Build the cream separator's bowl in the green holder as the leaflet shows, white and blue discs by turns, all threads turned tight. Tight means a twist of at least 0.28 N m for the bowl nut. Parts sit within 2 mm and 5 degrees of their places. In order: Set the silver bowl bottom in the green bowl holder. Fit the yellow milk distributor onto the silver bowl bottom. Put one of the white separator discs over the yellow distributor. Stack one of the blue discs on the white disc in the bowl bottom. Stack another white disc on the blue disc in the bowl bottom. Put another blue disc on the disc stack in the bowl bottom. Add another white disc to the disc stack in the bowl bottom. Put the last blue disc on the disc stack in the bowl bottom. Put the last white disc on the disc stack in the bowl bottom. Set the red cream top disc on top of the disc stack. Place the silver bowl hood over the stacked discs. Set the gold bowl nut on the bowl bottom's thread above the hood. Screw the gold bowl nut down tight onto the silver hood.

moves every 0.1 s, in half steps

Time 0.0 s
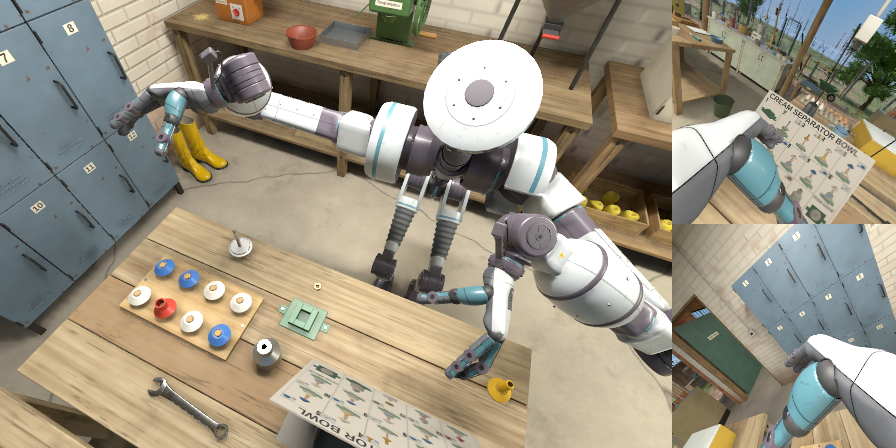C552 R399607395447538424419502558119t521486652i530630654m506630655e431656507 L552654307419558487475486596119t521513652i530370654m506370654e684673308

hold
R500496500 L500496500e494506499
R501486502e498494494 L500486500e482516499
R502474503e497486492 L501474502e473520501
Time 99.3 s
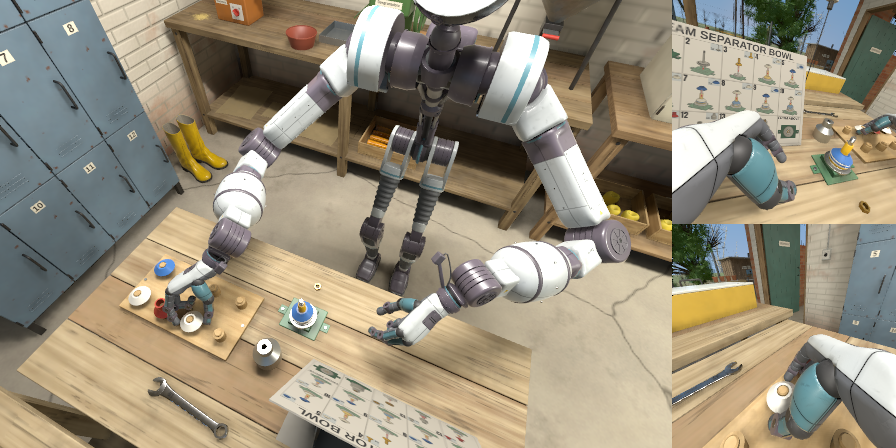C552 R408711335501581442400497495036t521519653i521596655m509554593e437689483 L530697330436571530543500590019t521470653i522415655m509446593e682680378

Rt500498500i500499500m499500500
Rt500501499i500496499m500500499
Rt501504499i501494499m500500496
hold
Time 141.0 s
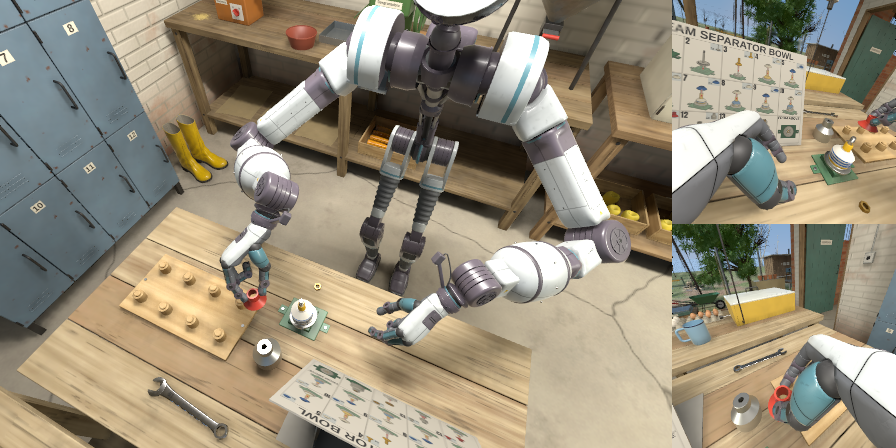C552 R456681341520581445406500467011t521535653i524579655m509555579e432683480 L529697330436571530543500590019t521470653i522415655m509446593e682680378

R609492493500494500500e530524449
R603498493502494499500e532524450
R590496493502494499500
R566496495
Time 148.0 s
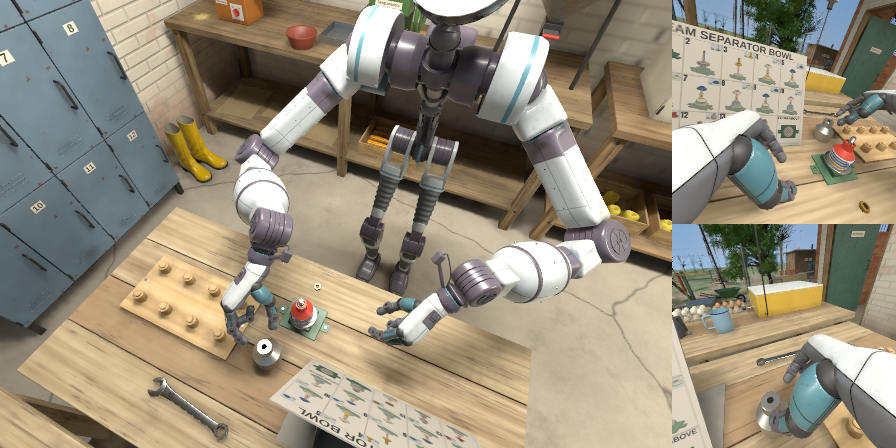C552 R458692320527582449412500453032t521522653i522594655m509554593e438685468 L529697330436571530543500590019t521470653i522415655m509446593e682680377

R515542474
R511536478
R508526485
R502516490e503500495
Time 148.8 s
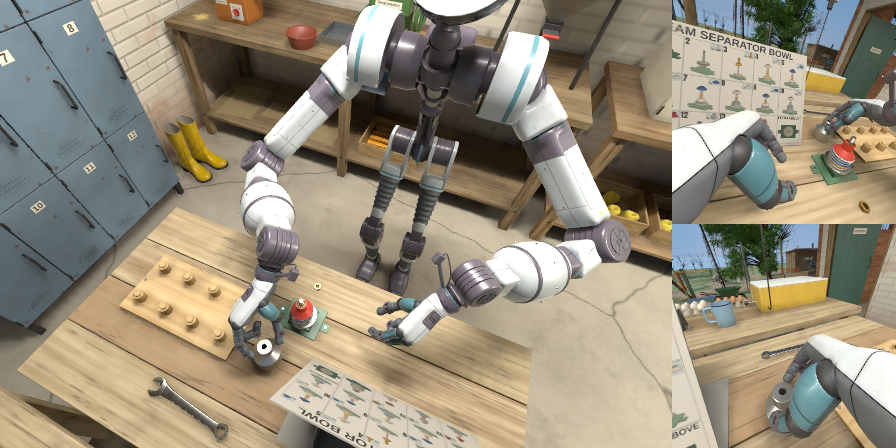C552 R461701315527582449412500453032t521522653i522594655m509554593e442688464 L530697330436571530543500590019t521470653i522415655m509446593e682680378

hold
R498502501t500504500i500495500
Rt500507500i501492500
Rt500510500i501489500
Rt500511500i501493500
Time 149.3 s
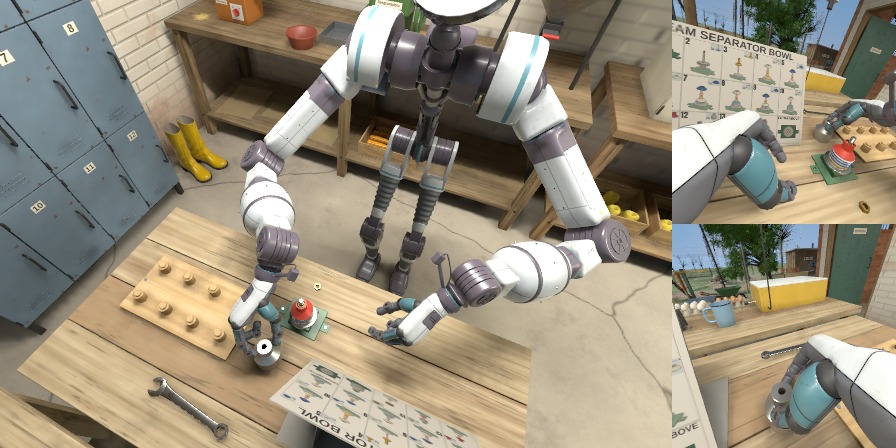C552 R461701315527582449412500453020t521530653i523585655m509554593e441688465 L529697330436571530543500590019t521470653i522415655m509446593e682680378

R499500498t500509500i501494500
Rt500500499i500496499
Rt500503499i501490498m500500498
R500500500t501509497i502485496m500499496
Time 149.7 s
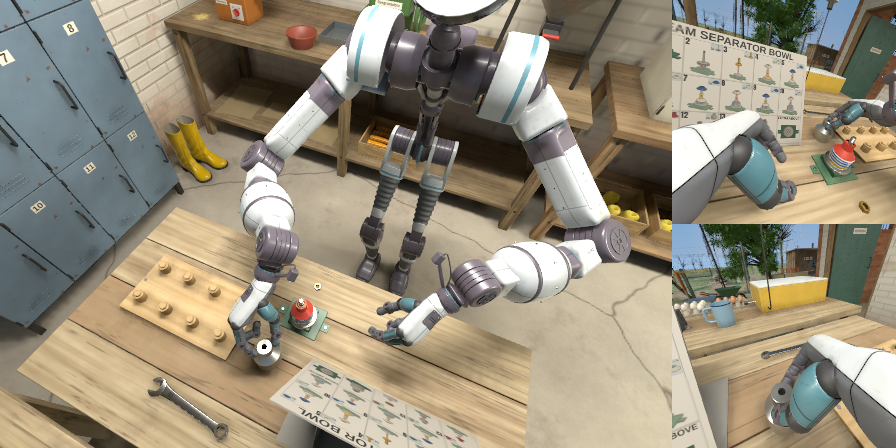C552 R461701315527582449412500453018t521530653i523583655m509554592e441688465 L529697330436571530543500590019t521470653i522415655m509446593e682680378

Rt501513497i502486496
Rt501515497i502486497m500500496
Rm500500496
Rm500500496
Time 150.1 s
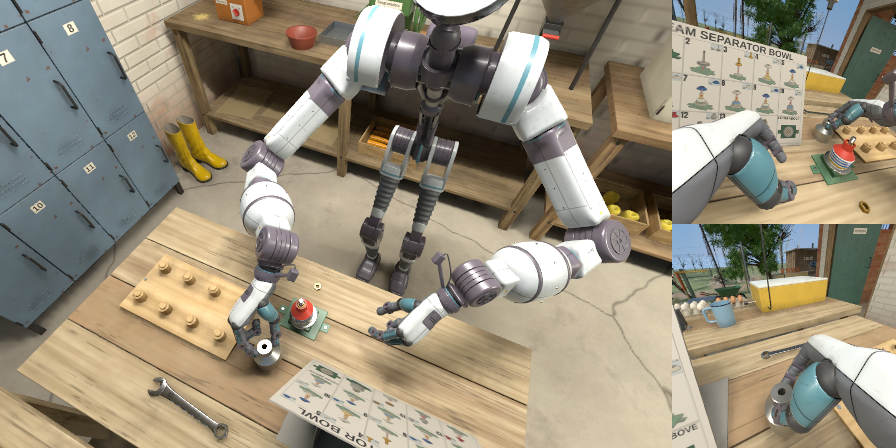C552 R461701315527582449412500453017t521531653i523582655m509554586e441688465 L529697330436571530543500590019t521470653i522415655m509446593e682680378

Ri502486496m500500496
hold
Rm500500496
hold
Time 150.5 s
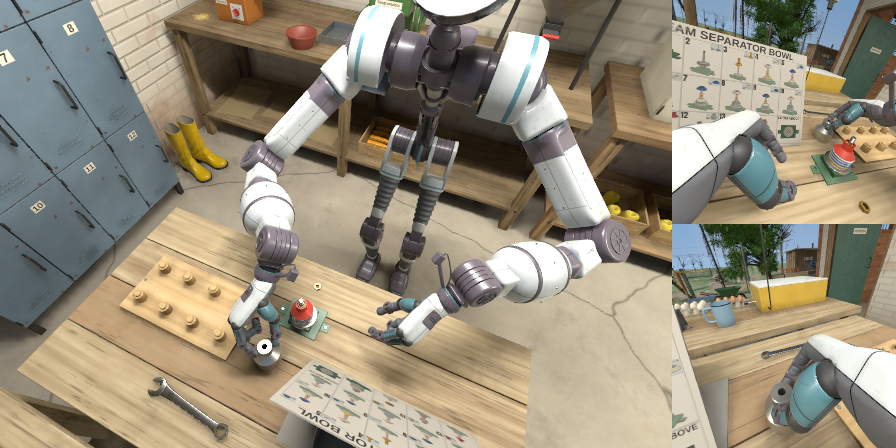C552 R461701315527582449412500453017t521531653i523582655m509554582e441688465 L529697330436571530543500590019t521470653i522415655m509446593e682680378

hold
Rm500501498
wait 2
R500488500
R501472502
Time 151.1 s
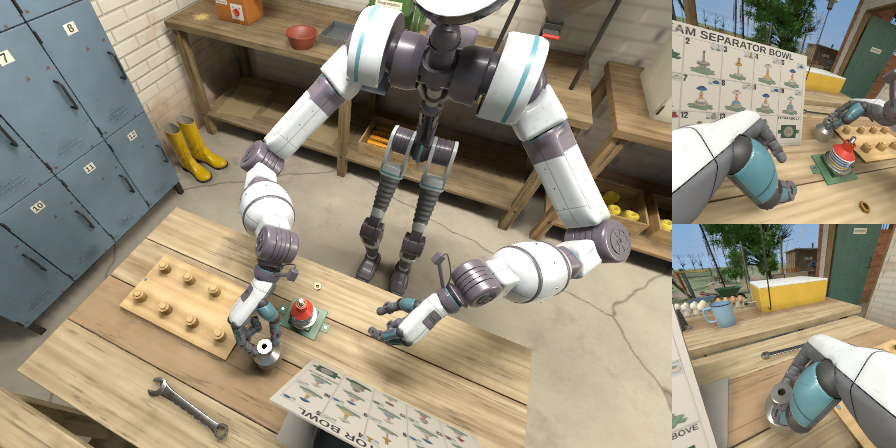C552 R461700315527582449412500453017t521531653i523582655m509555579e441688464 L529697330436571530543500590019t521470653i522415655m509446593e682680378

R501448502
R504430505500498500500
R510410509e480470483
R518402519500498500500e479466484
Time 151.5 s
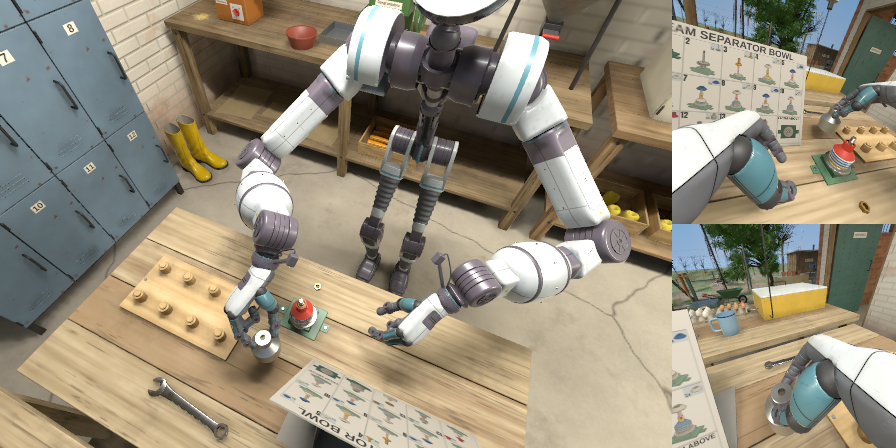C552 R462685316528581449412500452017t521531653i523582655m509555579e439684462 L529697330436571530543500590019t521470653i522415655m509446593e682680378

R523402525e480466485
R523408528500498500500
R528424531500496500500
R533442537502496499500
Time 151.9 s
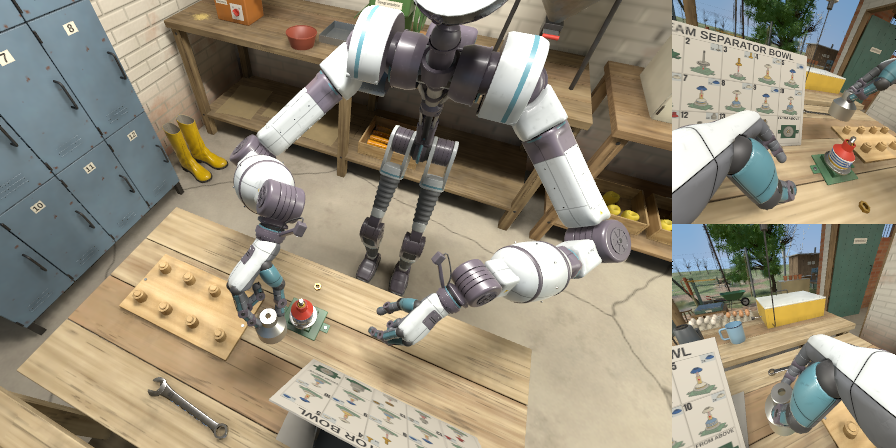C552 R467668323528581449413499451017t521531653i523582655m509555579e436679459 L530697330436571530543500590019t521470653i522415655m509446593e682680378

R541464546502494499500
R549484556e491500520
R555506563501494502500t502515497m500501499
R554514562501494502500
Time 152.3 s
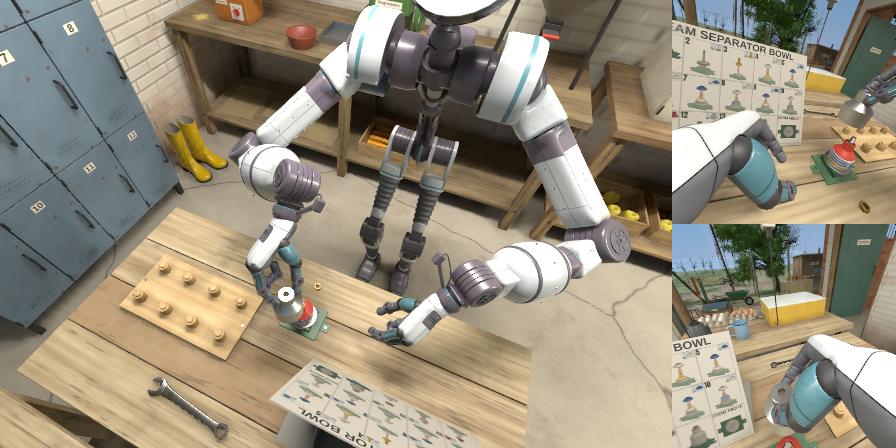C552 R476665332529581450414499448017t521531653i523582655m509555579e434679463 L529697330436571530543500590019t521470653i522415655m509446593e682680378

R542520548502494499500
R527516530
R511510514
hold
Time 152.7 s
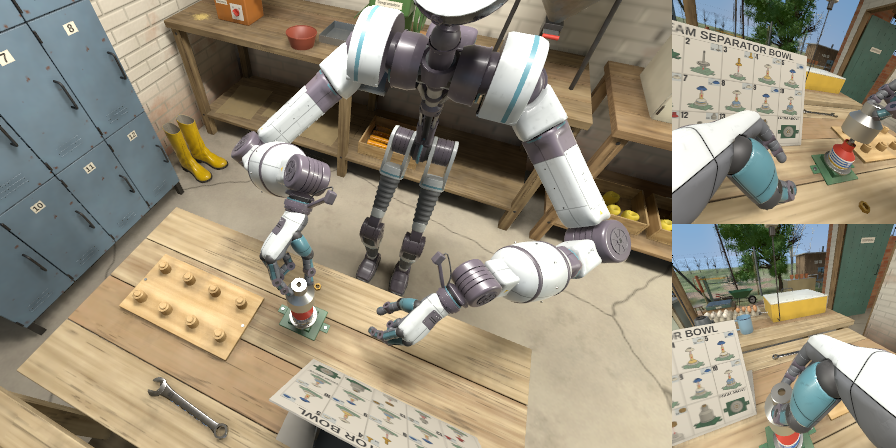C552 R482668340531582451416500446018t522531653i523582655m509556578e435682468 L529697330436571530543500590019t521470653i522415655m509446593e682680378

hold
hold
hold
R498506501
R500512503
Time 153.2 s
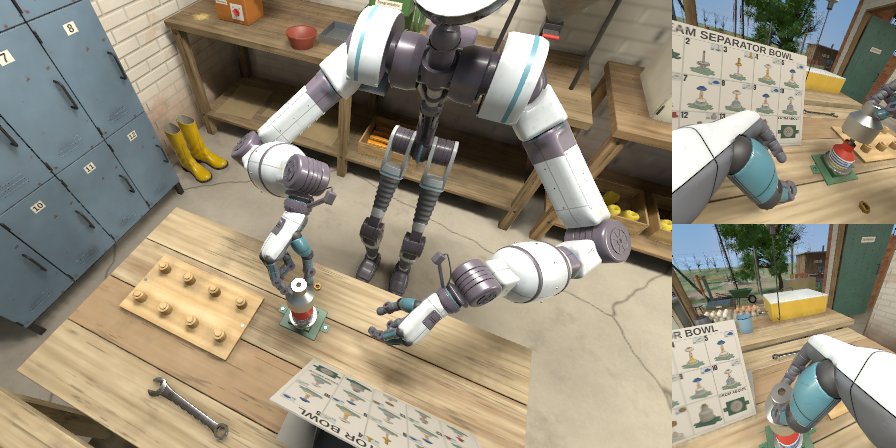C552 R482668340531582451416500446018t522531653i523582655m509556578e435682468 L529697330436571530543500590019t521470653i522415655m509446593e682680378

R498526504
R498534504e499508521
R498544501e500510526
R500548500e504514523
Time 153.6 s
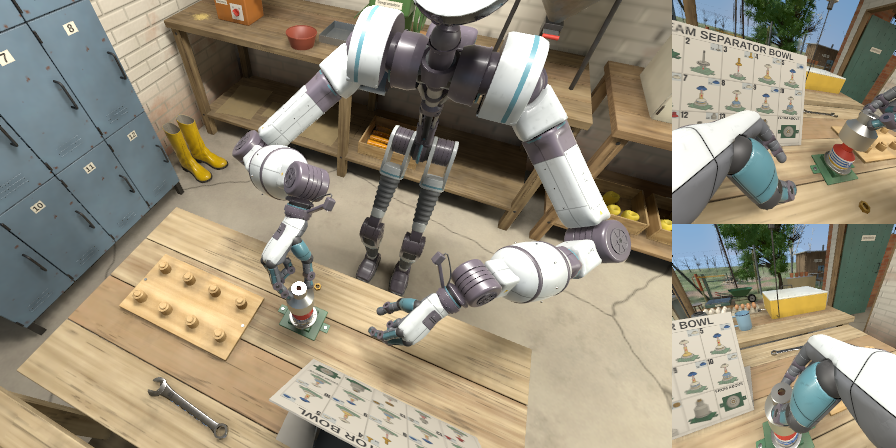C552 R481675340531582451416500446018t522531653i523582655m509556578e435684472 L529697330436571530543500590019t521470653i522415655m509446593e682680378

R501550502
R501550502
R500546500
R500542500
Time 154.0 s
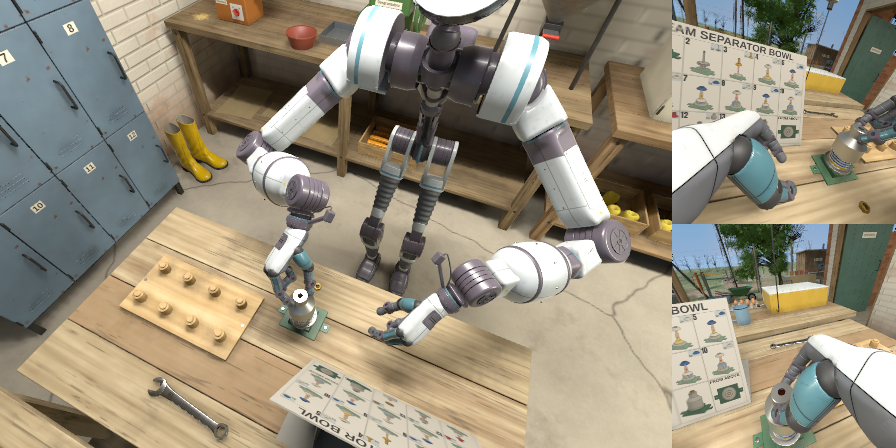C552 R482685340531582451416500446018t522531653i523582655m509556578e437687476 L529697330436571530543500590019t521470653i522415655m509446593e682680377

R498534501
R500524500
R500518500
R501512502
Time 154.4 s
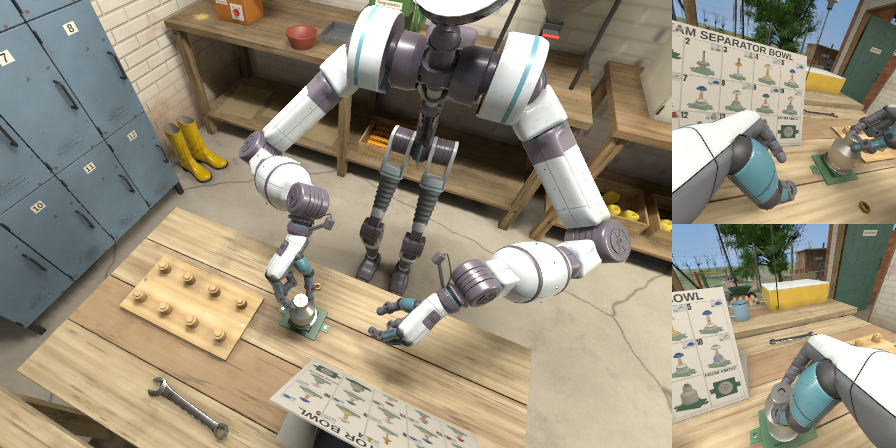C552 R482691340531582451416500446018t522531653i523582655m509556578e438689478 L529697330436571530543500590019t521470653i522415655m509446593e682680378

R500506500
hold
hold
hold
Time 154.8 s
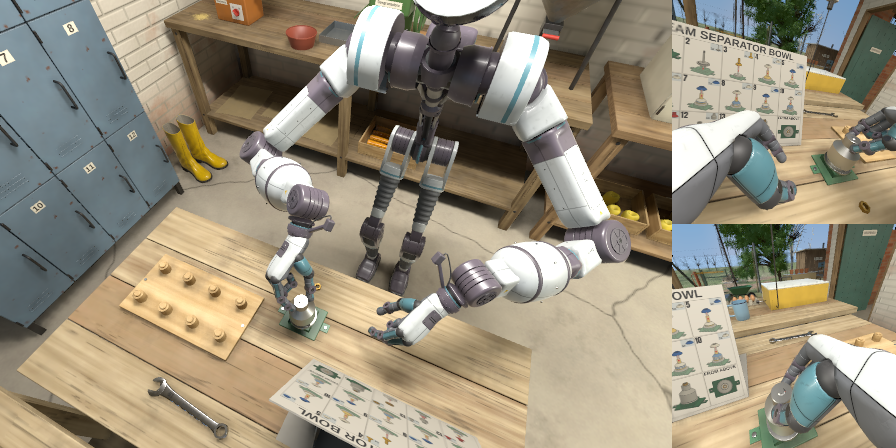C552 R482692340531582451416500446018t522531653i523582655m509556578e438690479 L529697330436571530543500590019t521470653i522415655m509446593e682680378

R500504500
R501508502
R501512502e497498505
R498510501
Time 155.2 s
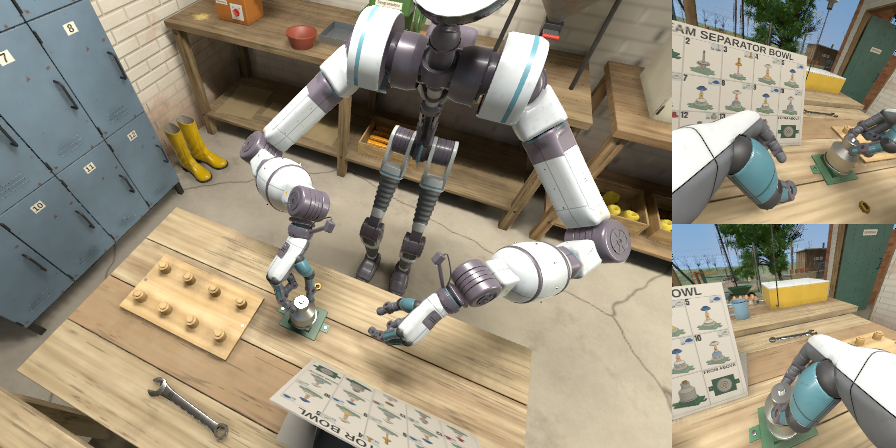C552 R482693340531582451416500446018t522531653i523582655m509556578e438690479 L529697330436571530543500590019t521470653i522415655m509446593e682680378

R498506501
hold
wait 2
R500502500t502515497i502487497
Rt501509499i500496500m500500501
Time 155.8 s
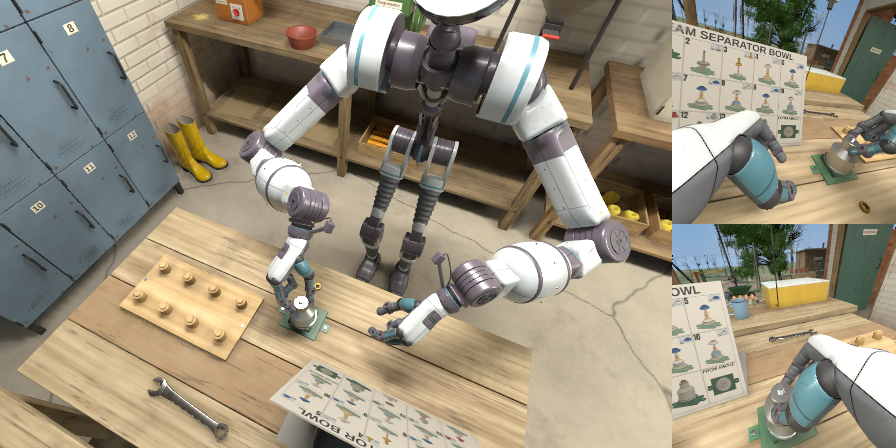C552 R482694341531582451416500446017t522531653i523582655m509556578e438690480 L529697330436571530543500590019t521470653i522415655m509446593e682680378

Rt501495502i499515503m500499504
Rt500476503i499530502m500498509
Rt498460499i498540497m500498510
Rt499465497i500529496m500499509
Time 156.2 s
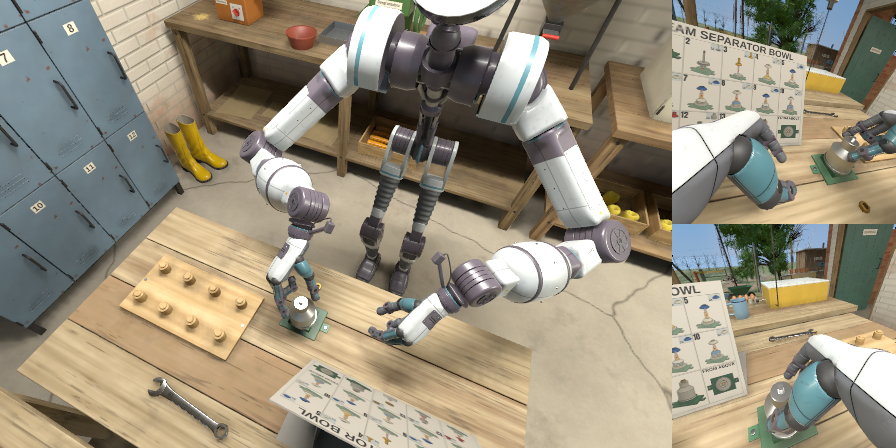C552 R482694341531582451416500446053t522509656i521611657m509554587e438690480 L529697330436571530543500590019t521470653i522415655m509446593e682680378

Rt499479496i500518496m499501506
Rt500490497
Rm500501502
hold
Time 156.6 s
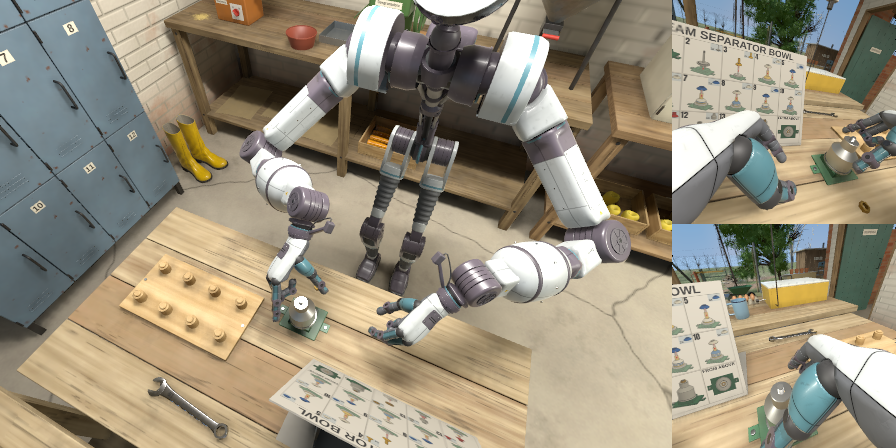C552 R482694341531582451416500446084t521487652i521629653m508554593e438690480 L530697330436571530543500590019t521470653i522415655m509446593e682680378

R500498500t500506502i500498501
R497490505t500511502i500495502
R492478512t500513501i500492501
R485460523t500512500i500490501
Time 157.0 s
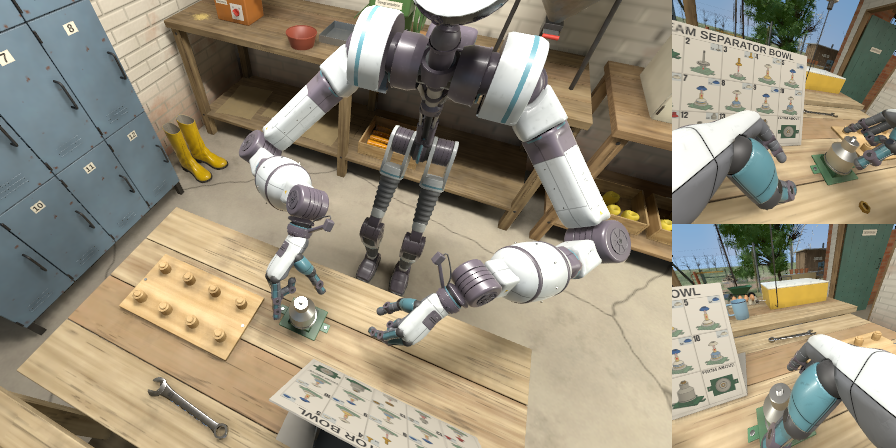C552 R481692342531582451416500446071t521497654i521622655m509555593e437689480 L529697330436571530543500590019t521470653i522415655m509446593e682680378

R481446531501498502500t500509500i500491500
R487442537505498506500t500509500i500494499
R496448539512496508500t500509499i500494499e471462493
R509460536520494515500t501510493i500492499e475460474
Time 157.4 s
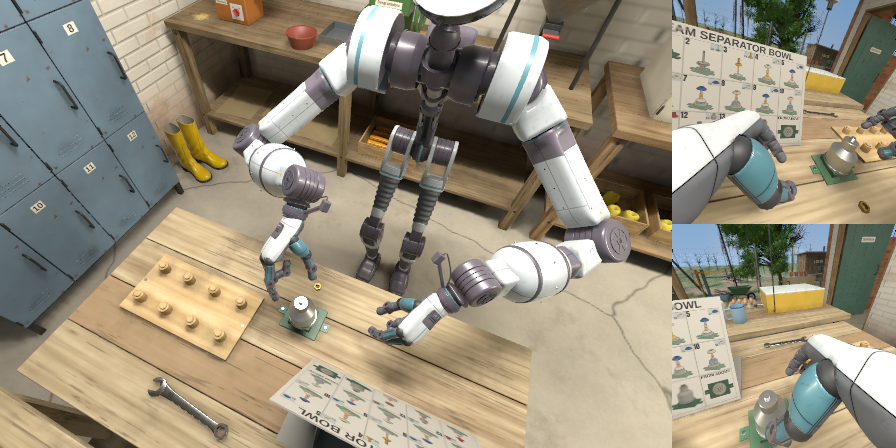C552 R478683348530583453416499446056t521508653i521613655m509555593e432683482 L529697330436571530543500590019t521470653i522415655m509446593e682680378

R519470536527492520500t502511486i500490495e481460456
R526482538531490521500t502510483i501490490
R526490538533490522500t501506487i502491486
R526502538533490522500t501506493i503491486
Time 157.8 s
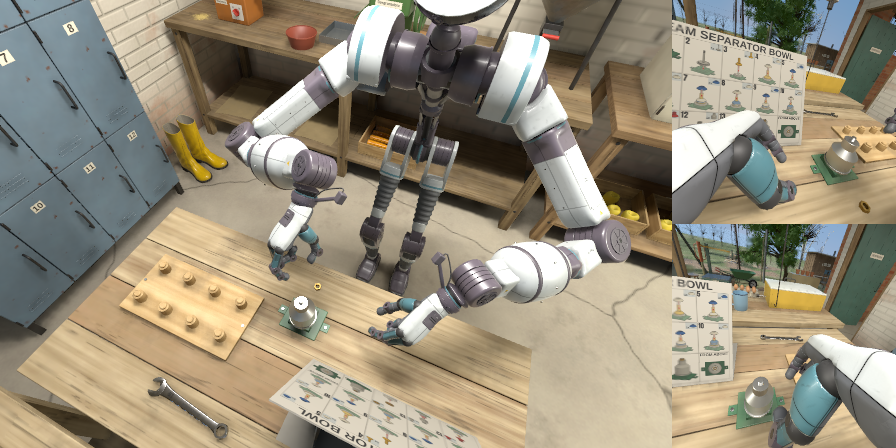C552 R482678357518594472420498440033t524523636i523597645m509555593e430677473 L530698330436571530543500590019t521470653i522415655m509446593e682680378

R527514535531490521500t500507497i502491490
R521534529525492518500t500505499i501491496
R514552520519494513500t500506500i501492499
R511576517515496508500t500505500e505514506
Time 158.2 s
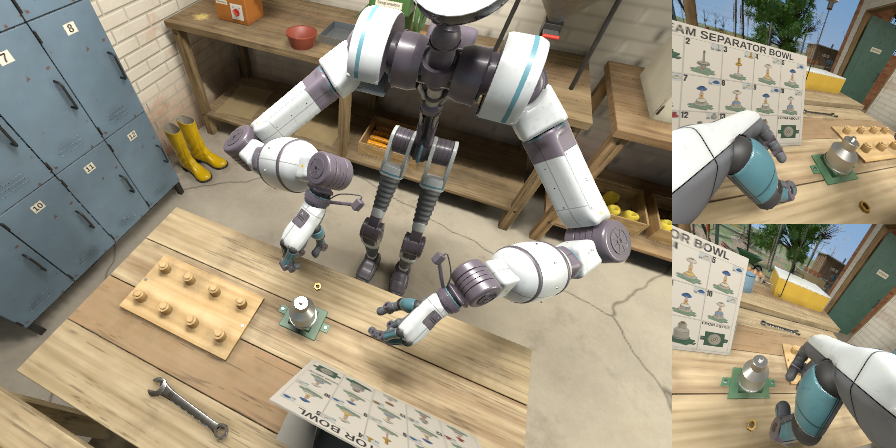C552 R486684364507599489424498436020t524529633i525586635m509555593e431676467 L530697330436571530543500590019t521470653i522415655m509446593e682680378

R510590515512496508500t500499499i500496499m500500499e507518515
R510594515512496508500t500497500i500499500m499500500e510522518
R509584514509496508500t500501500e511520517
R506564511508498506500t501500500i500499500
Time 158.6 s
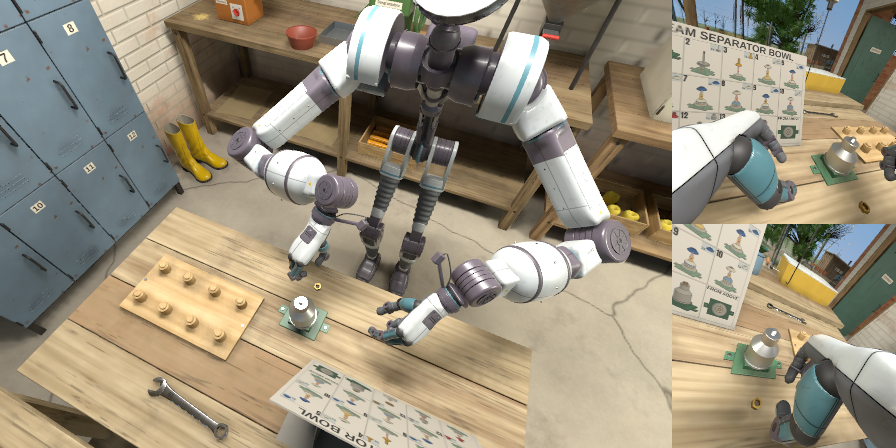C552 R487702367501600497425499434018t524530633i526583635m508554593e432680471 L529697330436571530543500590019t521470653i522415655m509446593e682680377

R504540507t501504499i501496499m501500497
R501516502501500502500t500502500i500501500m501500500
hold
hold
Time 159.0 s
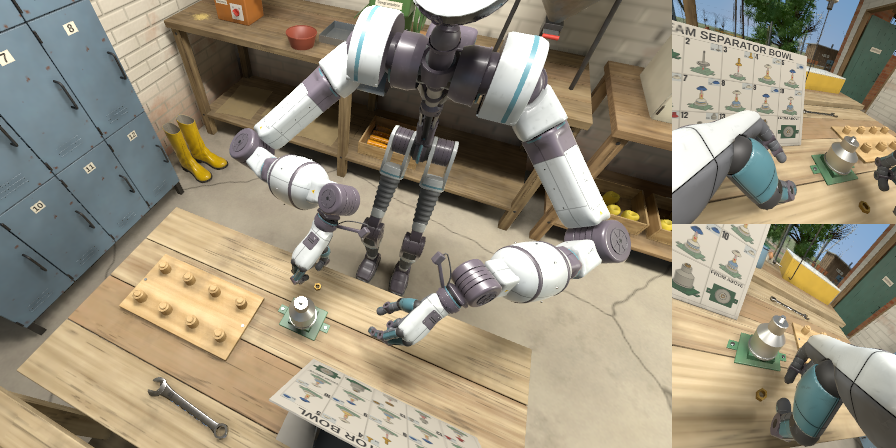C552 R488708368499600499426499433015t524533633i526582635m509554592e433681471 L529697330436571530543500590019t521470653i522415655m509446593e682680377

hold
hold
R503504497
R506510495502502499500
R509520490502504499500
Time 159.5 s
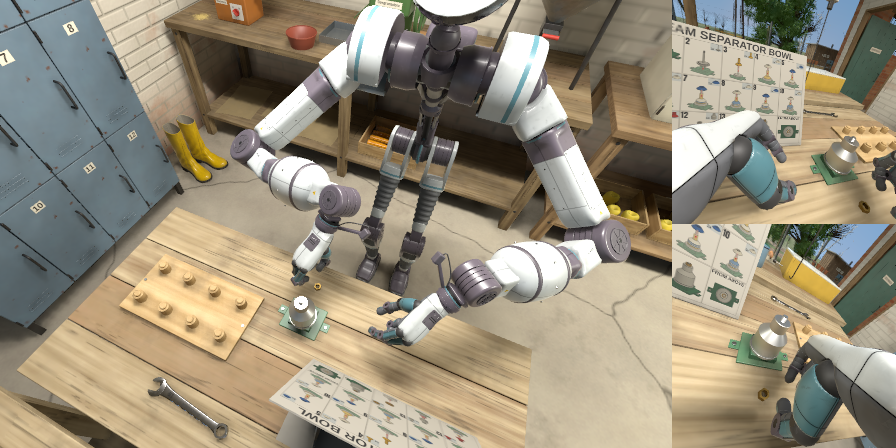C552 R489709367500600500425500434016t524533633i526583635m509554593e434682471 L529697330436571530543500590019t521470653i522415655m509446593e682680377

R514528486500506500500
R516536484500506500500
R516538484500506500500
R509536490e512512493
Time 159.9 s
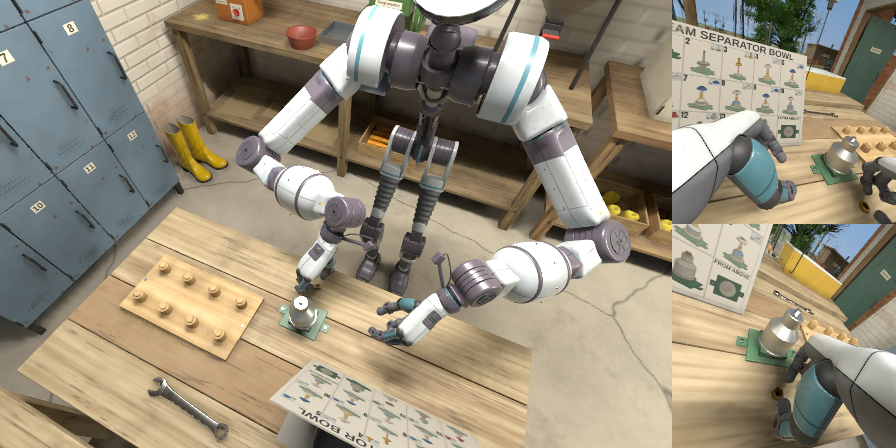C552 R492716364500600500422500437016t524533633i526583635m509554593e438686468 L530697330436571530543500590019t521470653i522415655m509446593e682680377

R505532493500502500500e507506499
R500524497
R500516500
R501510502
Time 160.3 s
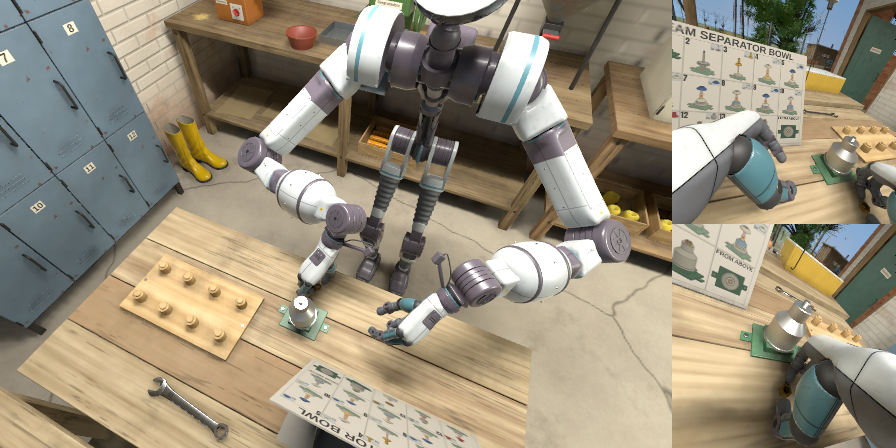C552 R492720364500600500422500437015t524533633i526583635m509554593e439687468 L529697330436571530543500590019t521470653i522415655m509446593e682680378

hold
hold
Rt500503500i500497501
Rt500504500i500496501
Rt500504500i500495501
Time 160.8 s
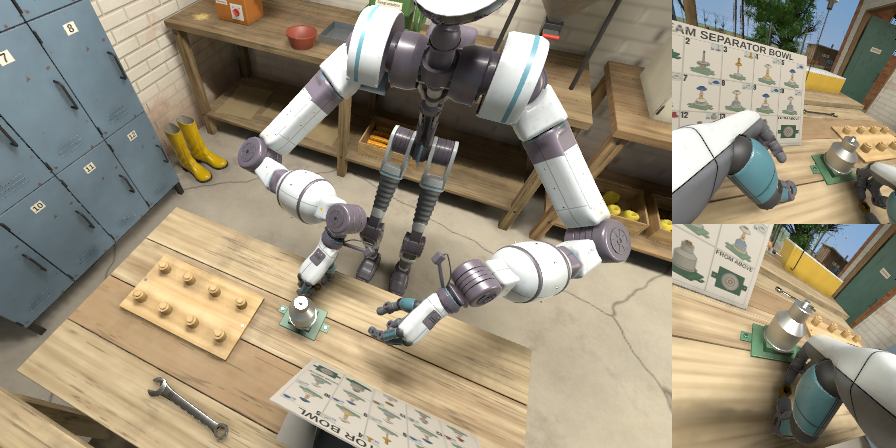C552 R492720364500600500422500438011t524536633i526580635m509554593e439687469 L529697330436571530543500590019t521470653i522415655m509446593e682680378

Rt500503500i501495500
Ri501495500
Rt500502500i501495500
Rt500502500i500496501
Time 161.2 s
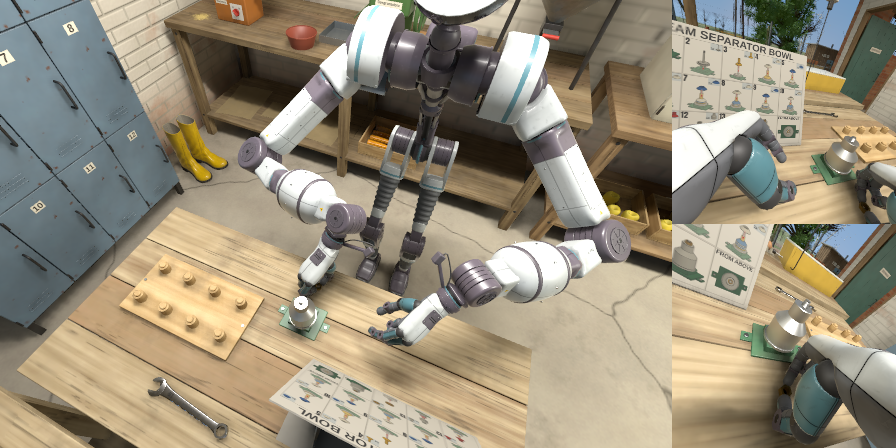C552 R492720364500600500422500438006t524538634i527575635m509554593e439687469 L529697330436571530543500590019t521470653i522415655m509446593e682680378

Rt500499499i499500500
Rt500501498i500499499m500500498
Rm500499496
Rt500504499i500497499
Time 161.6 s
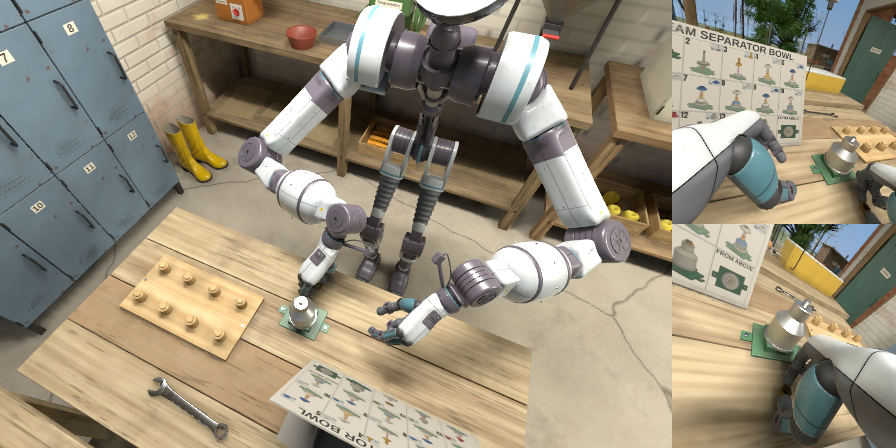C552 R492720364500600500422500437006t524538632i527575634m509554590e439687469 L529697330436571530543500590019t521470653i522415655m509446593e682680378

Rm500500496
Rm500500496
Ri501497499m500500496
Rm500500496
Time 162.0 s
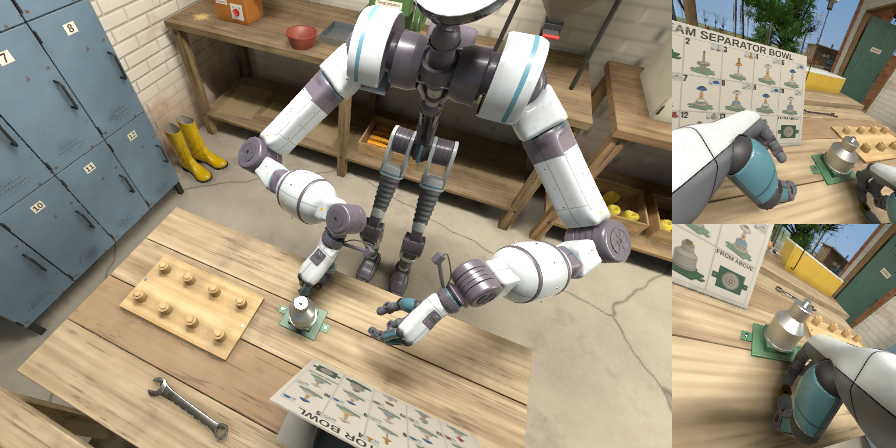C552 R492720364500600500422500437005t524539633i527574635m509554585e439687469 L530697330436571530543500590019t521470653i522415655m509446593e682680378

R500500500m500500496
R500490500
R500478500500496500500m500501498
R499454498500482500500
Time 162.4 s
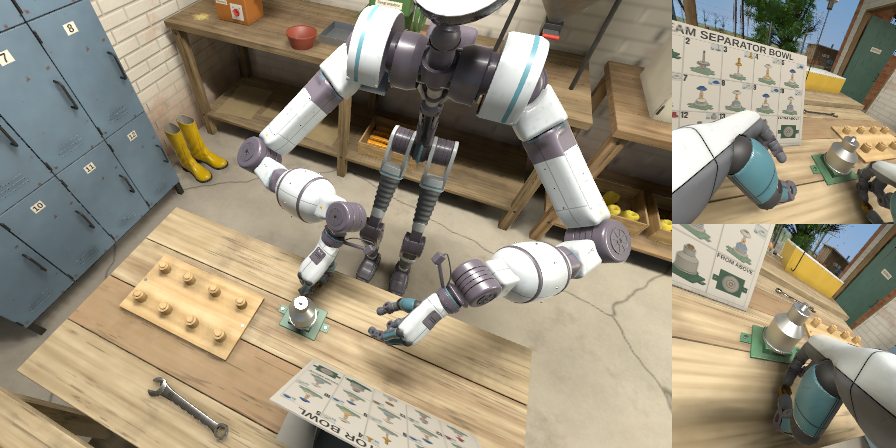C552 R492718364500600500423500436005t524539633i527574635m509555582e439687468 L529697330436571530543500590019t521470653i522415655m509446593e682680378

R499434496500466500500e464456504
R495414488500454500500e453440503
R492404481502448499500e452434501
R488402473500448497500e455434499
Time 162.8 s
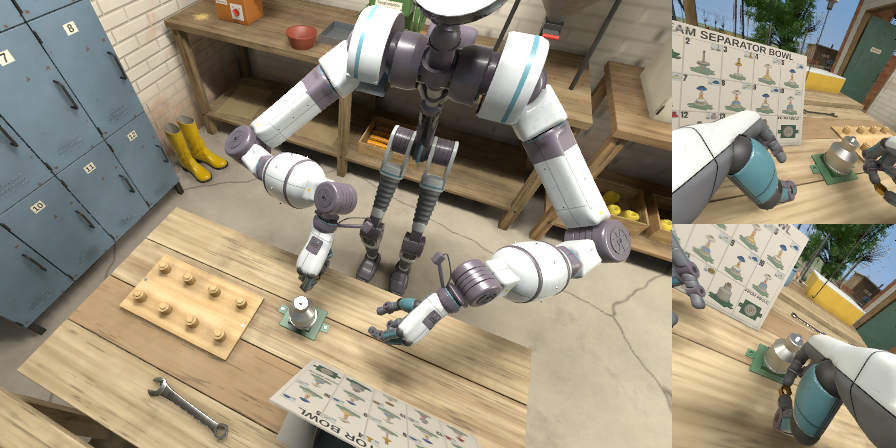C552 R491701361499600501447500415005t524539633i527574635m509555581e431676468 L529697330436571530543500590019t521470653i522415655m509446593e682680378

R489404468500448497500e462436498
R488420466500448497500e467444501
R485438466500448497500e473450505
R485464466500444497500
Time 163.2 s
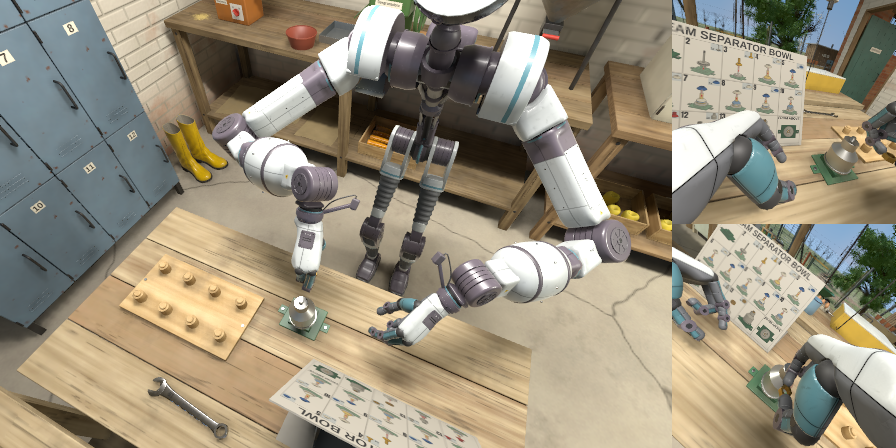C552 R489686355499600501481501402005t524539633i527574635m509555581e424665468 L530697330436571530543500590019t521470653i522415655m509446593e682680378

R485478463499442496500
R484492462499440496500
R484500462500440497500
R484506462500440497500
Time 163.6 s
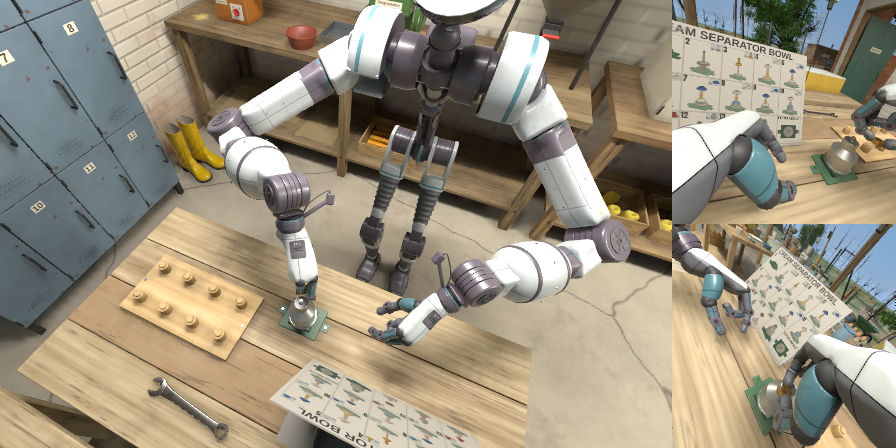C552 R486685348499600501523501403005t524539633i527574635m509555581e422660468 L529697330436571530543500590019t521470653i522415655m509446593e682680378

R485508460500440497500
R487512462499440496500
R486514465497444497500
R488514473499456498500e507494471
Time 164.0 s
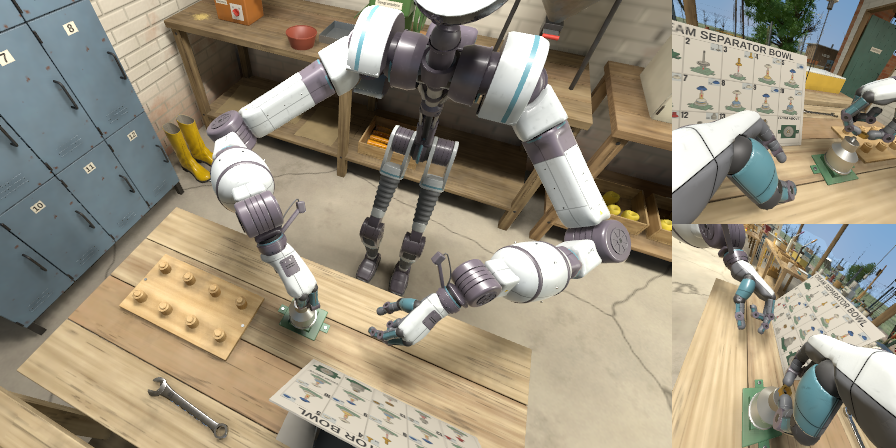C552 R484687341500600500555500417005t524539633i527574635m509555581e423659463 L529697330436571530543500590019t521470653i522415655m509446593e682680378

R492508481500468500500
R497504490500484500500
hold
R500500500
